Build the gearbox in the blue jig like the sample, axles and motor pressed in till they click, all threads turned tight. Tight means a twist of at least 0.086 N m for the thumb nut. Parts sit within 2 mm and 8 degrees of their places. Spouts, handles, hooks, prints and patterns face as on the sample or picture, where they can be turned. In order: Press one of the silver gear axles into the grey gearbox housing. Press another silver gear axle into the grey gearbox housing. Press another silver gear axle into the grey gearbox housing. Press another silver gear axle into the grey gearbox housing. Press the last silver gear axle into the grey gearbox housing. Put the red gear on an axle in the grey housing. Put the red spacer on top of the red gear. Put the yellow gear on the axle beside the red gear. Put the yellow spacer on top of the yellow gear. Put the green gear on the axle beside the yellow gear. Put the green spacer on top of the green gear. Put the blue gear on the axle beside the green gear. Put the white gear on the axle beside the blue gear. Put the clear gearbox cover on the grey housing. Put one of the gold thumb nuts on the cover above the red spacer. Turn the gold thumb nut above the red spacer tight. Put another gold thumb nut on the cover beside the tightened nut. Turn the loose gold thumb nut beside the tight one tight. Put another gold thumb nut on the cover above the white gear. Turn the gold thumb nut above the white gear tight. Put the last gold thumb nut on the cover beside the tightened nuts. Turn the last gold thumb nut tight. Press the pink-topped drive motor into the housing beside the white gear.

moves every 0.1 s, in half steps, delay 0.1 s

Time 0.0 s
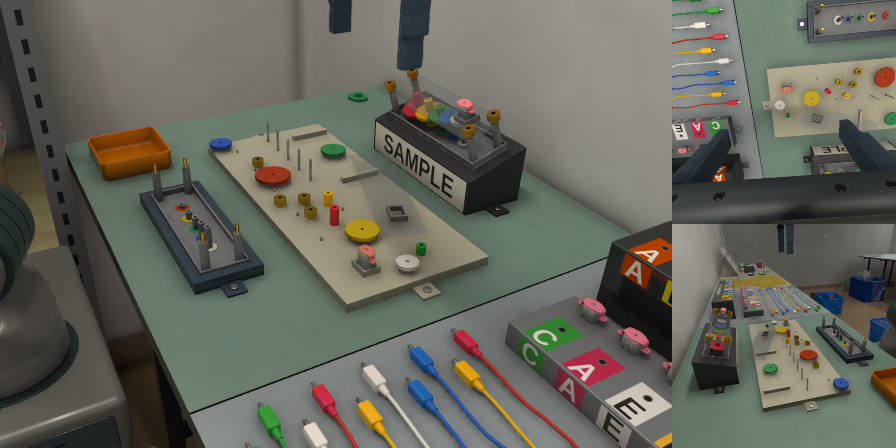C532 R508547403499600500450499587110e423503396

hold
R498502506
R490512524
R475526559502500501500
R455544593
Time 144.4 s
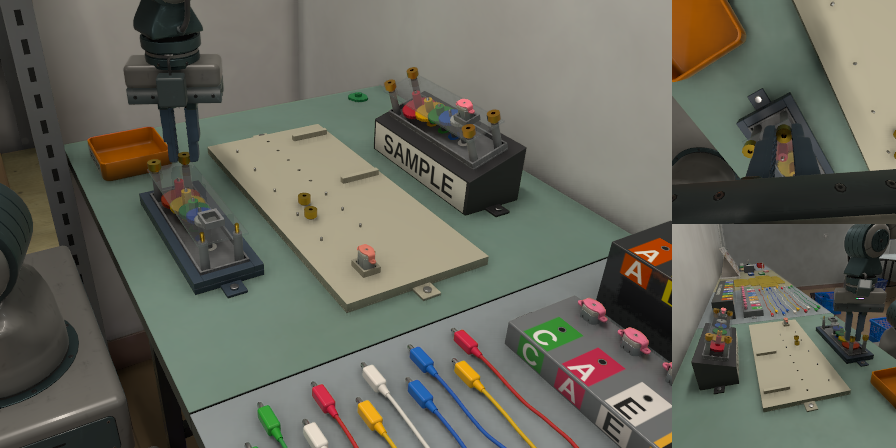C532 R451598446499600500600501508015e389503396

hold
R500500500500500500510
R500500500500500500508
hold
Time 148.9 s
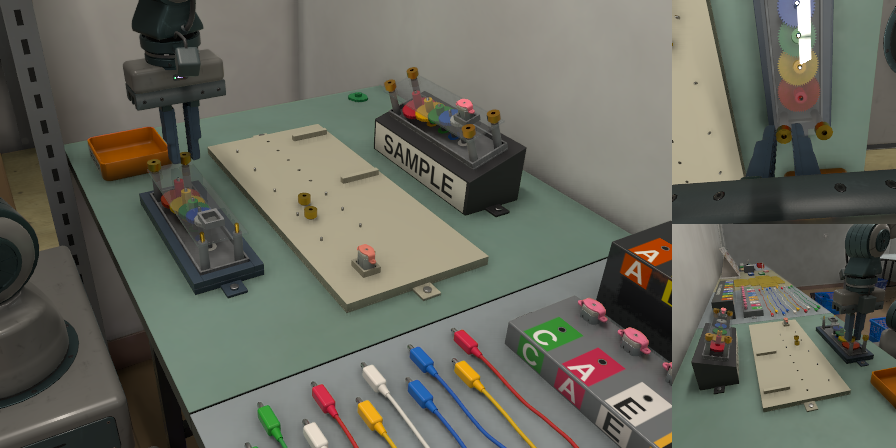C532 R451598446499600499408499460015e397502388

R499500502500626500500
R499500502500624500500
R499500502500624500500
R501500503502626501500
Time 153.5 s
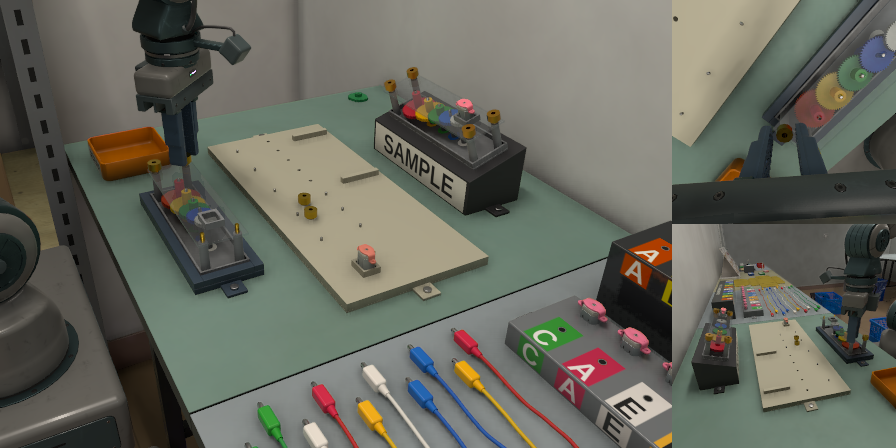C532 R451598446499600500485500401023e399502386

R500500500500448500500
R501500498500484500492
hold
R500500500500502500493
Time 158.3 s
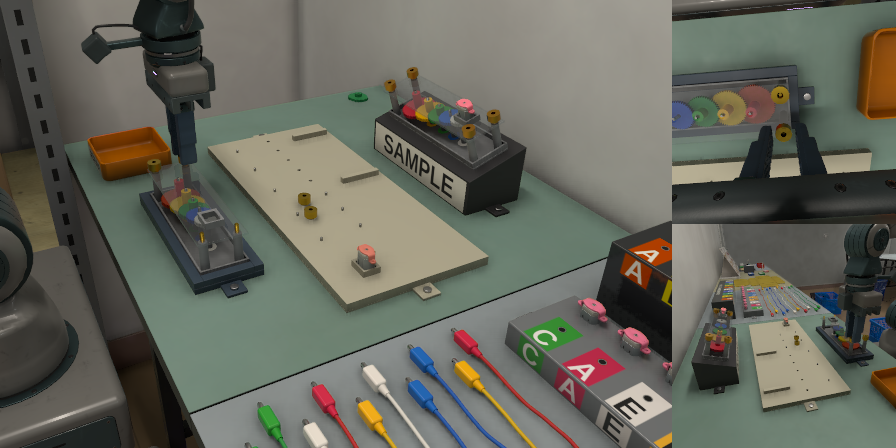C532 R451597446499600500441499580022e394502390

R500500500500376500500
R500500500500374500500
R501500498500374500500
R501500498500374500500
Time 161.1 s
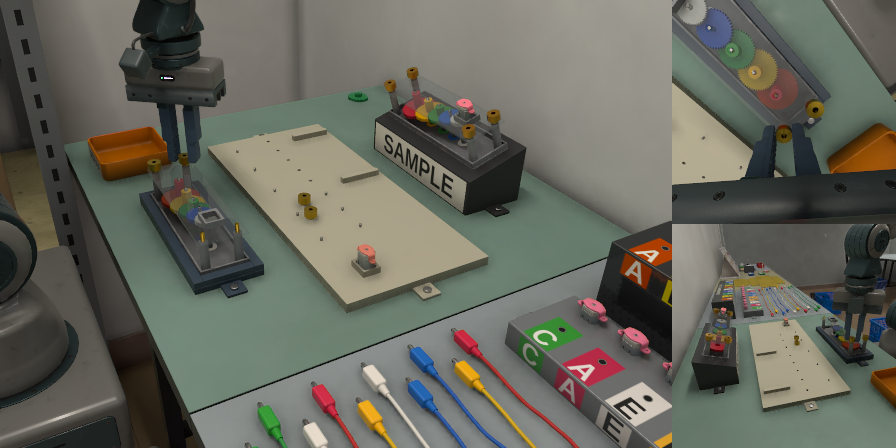C532 R451598446499600500403499526016e396502389

R500500500500626500500
R500500500500626500500
R500500500500624500500
R500500500500624500500
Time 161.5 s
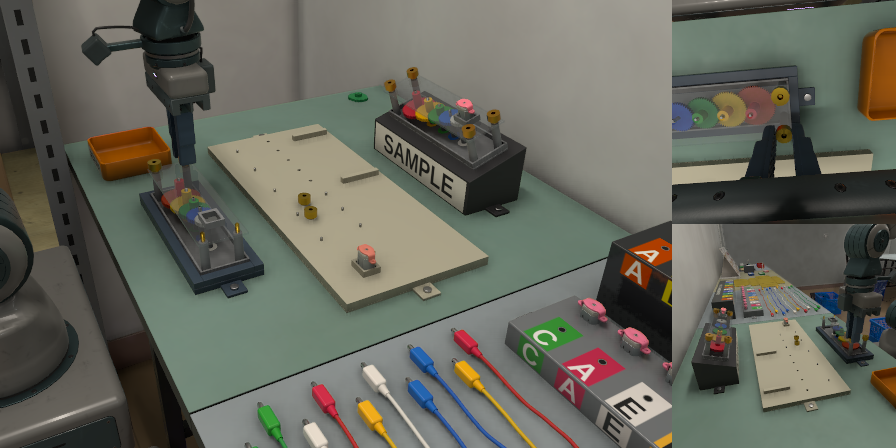C532 R451598446499600500460500592016e394502391

R500500500500626500500
R500500500500618500500
R500500500500576500500
R500500500500530500500
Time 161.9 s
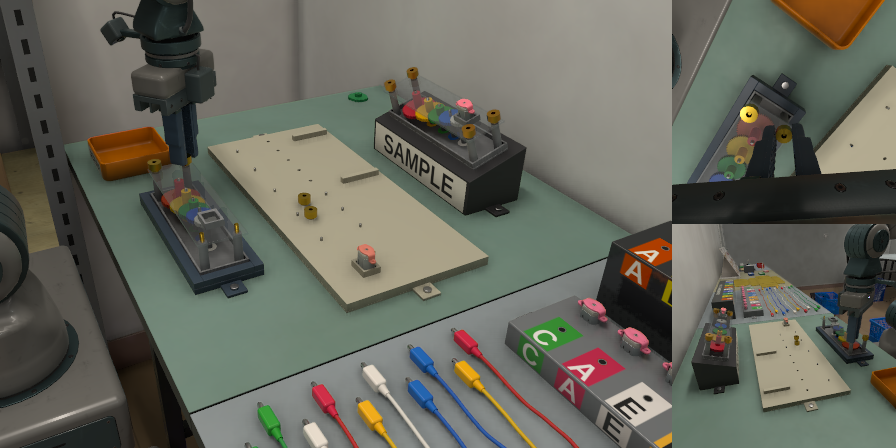C532 R451598446499600500545500589016e392502392

hold
hold
R500500500500552500500e490502511
R502500501500592500500
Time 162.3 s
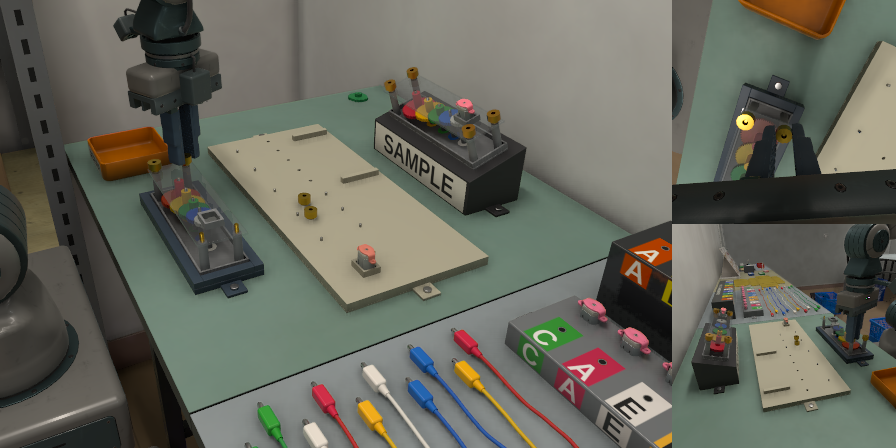C532 R451598446499600500558501581016e391503393

R502500501500574500500
R500500500500530500500
R500500500
hold
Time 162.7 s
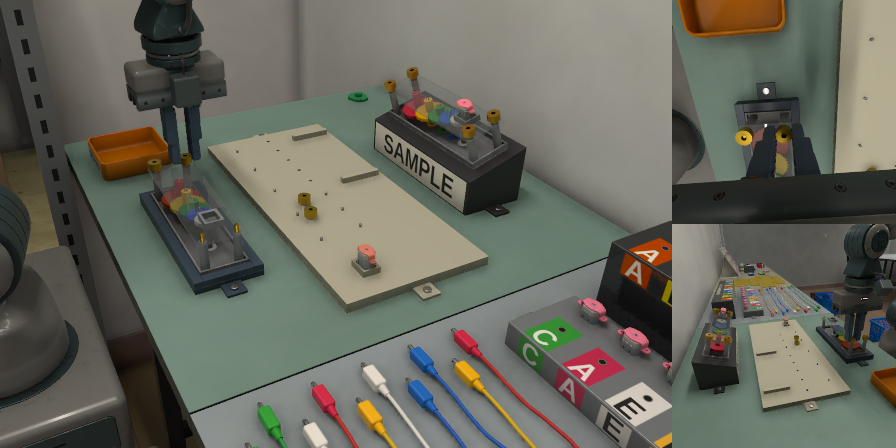C532 R451598446499600500586501550015e390503395

R500500500500500500510
R500500500500500500508
hold
hold
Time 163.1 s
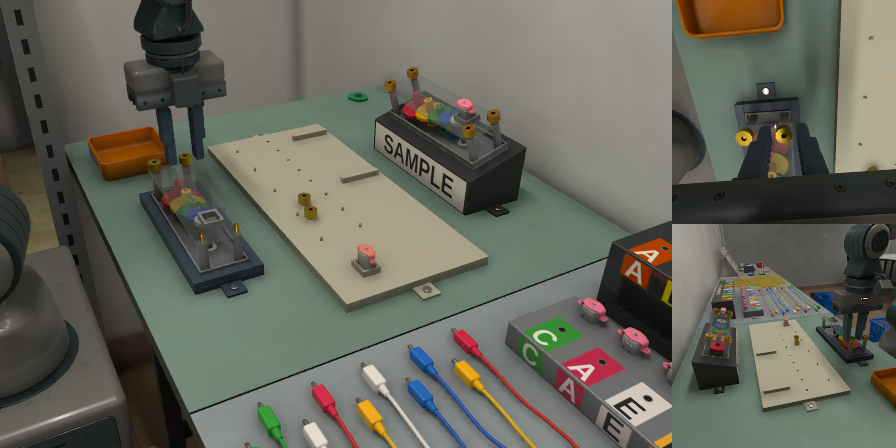C532 R451598446499600500587501550023e390503395

R500498500
R500492500
R503482499
R513476498500496500500
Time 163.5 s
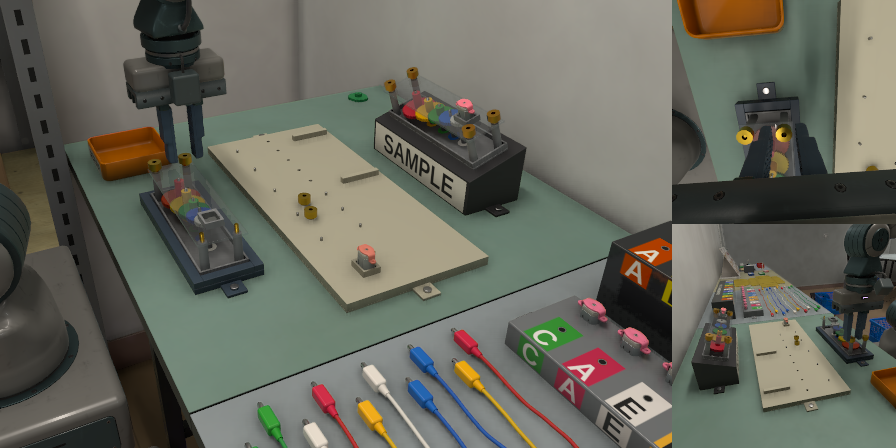C532 R451597446499600500587501550023e390503395

R527476496500488500500
R546484494500460500500
R560492490500430500505
R571500487500408500500
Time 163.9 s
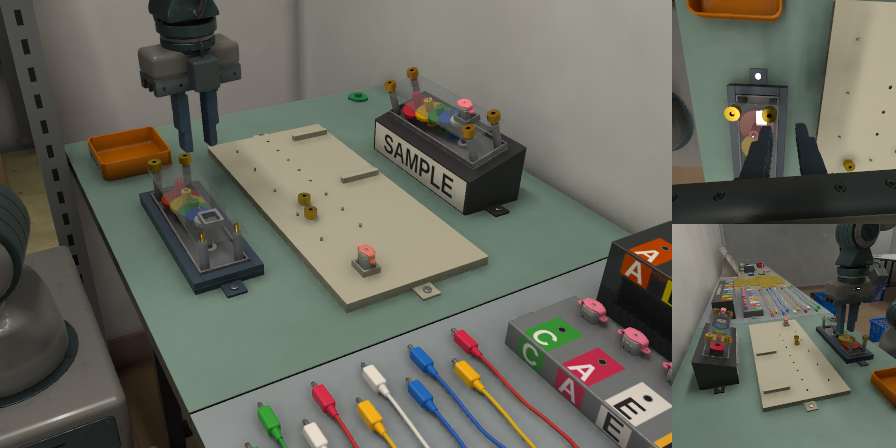C532 R458593445499600500575501566023e392503395

R576504487500398500500
R580506488500392500500
R580506488500388500500
R575508488501386498500
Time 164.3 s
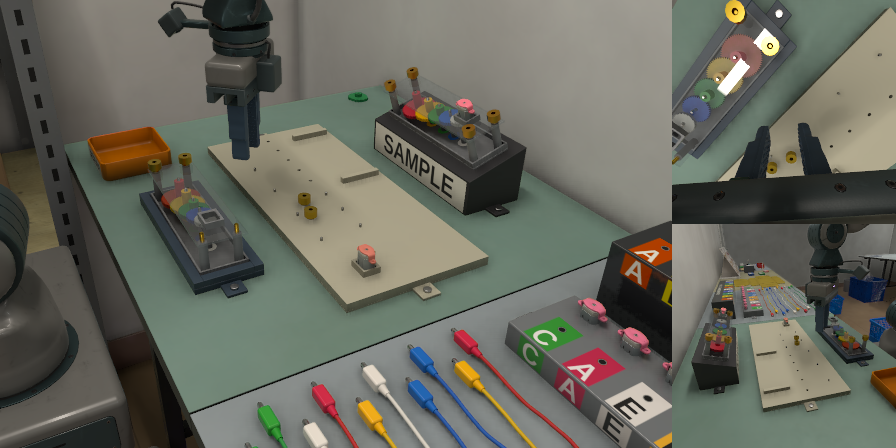C532 R473593443499600500512500599028e405502397

R571510489501386498500
R560518490501390498500
R547524492500394500500
R527526494500402500500
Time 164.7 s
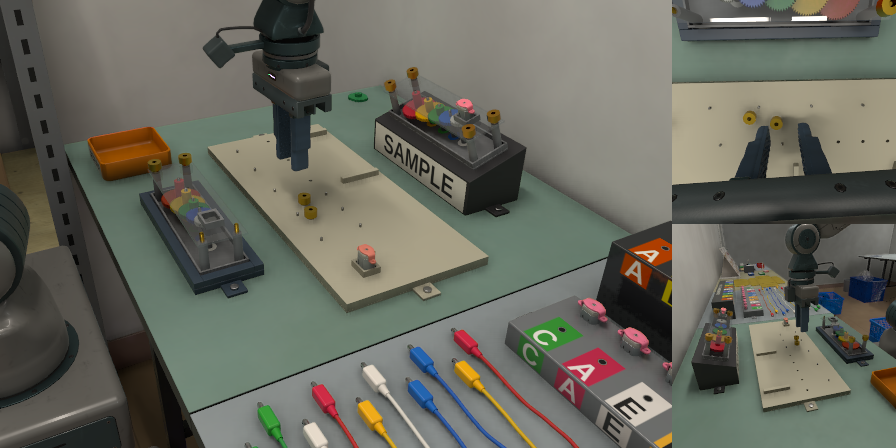C532 R487596441499600500437499578028e417502400

R513522498501416498500
R502512501501448498500
R500504500
hold
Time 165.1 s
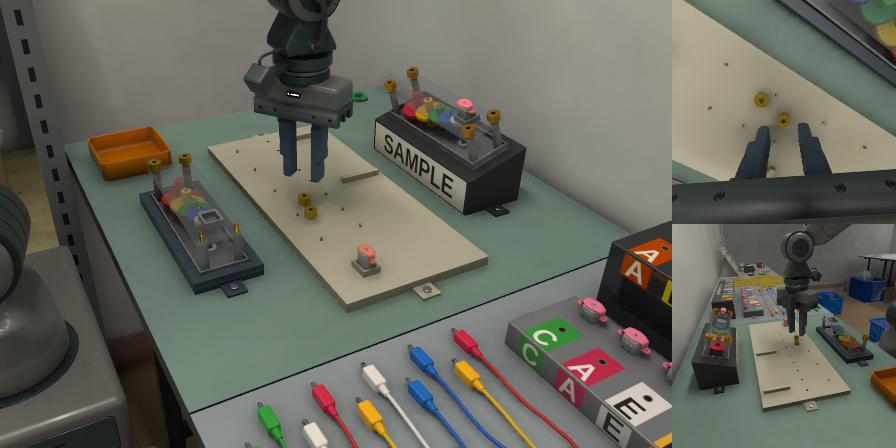C532 R490600441499600500408499539028e421503401

hold
R500514500
R500530500
R500538500
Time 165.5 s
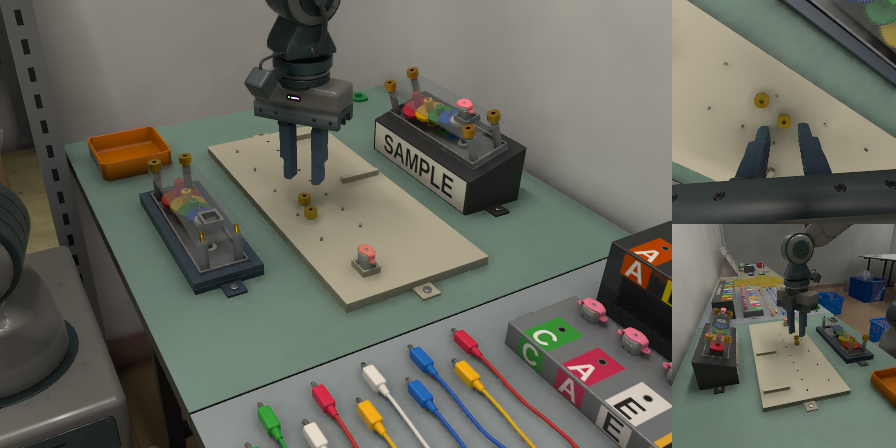C532 R490602441499600500408499539028e422503402

R500534500
R498522499
R500510500
R500502500
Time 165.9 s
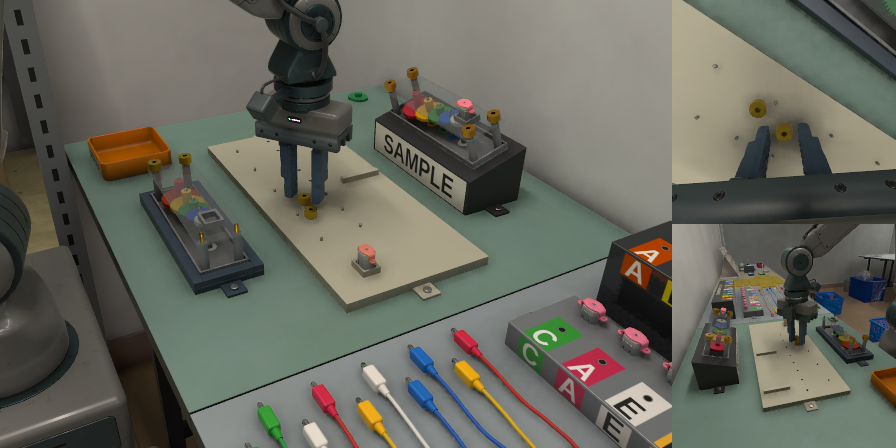C532 R490608440499600500408499539028e425504403

hold
R500500500500500500492
hold
R500500500500500500492
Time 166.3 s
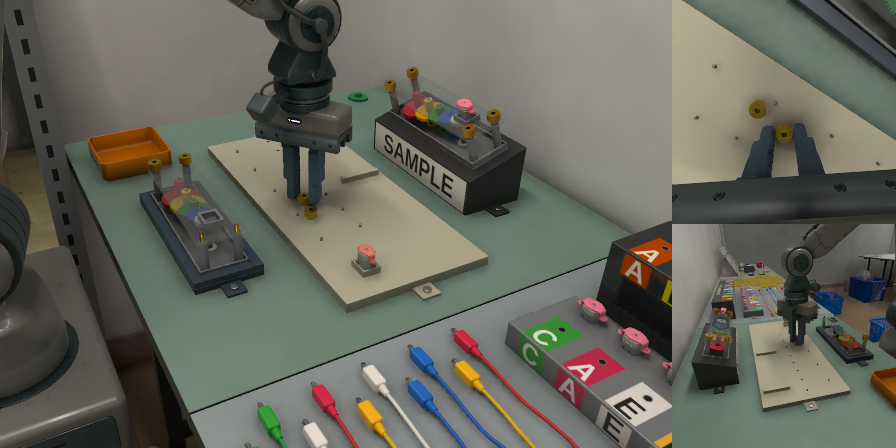C532 R490608440499600500408499539020e425504403

hold
R500500500500500500494
hold
R500500500500500500494
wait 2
R500480500
R499460497
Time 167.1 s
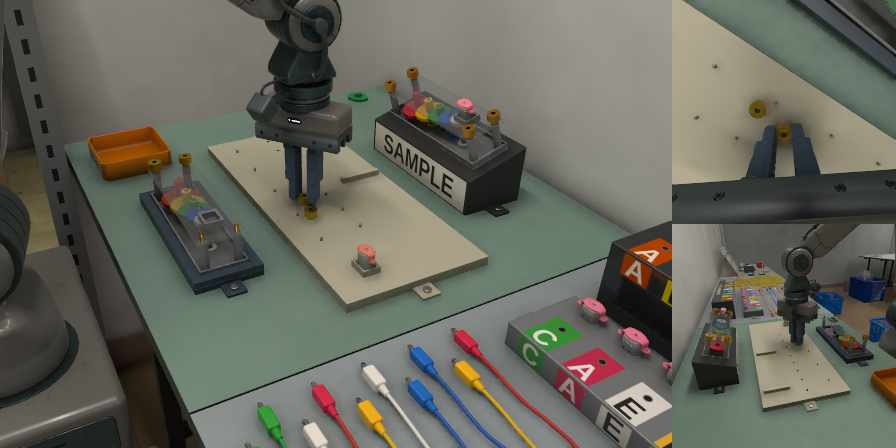C532 R490608440499600500408499539015e425504403

R495434488
R490424478500494500500
R485434468500468500500
R481460462500438500500
